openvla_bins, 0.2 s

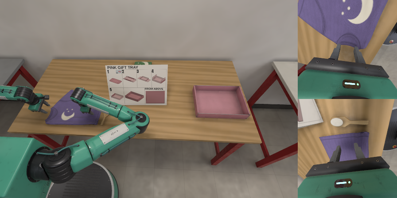R -381 75 1060, 5 45 89, -5 89 -45, 44. L -708 66 1078, 4 45 89, -4 89 -45, 44. Base. Camera 1777, -4 -58 -81

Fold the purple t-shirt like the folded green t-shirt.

129 107 144 116 127 129 101 130 109 143 114 128 129 102 128 128 128
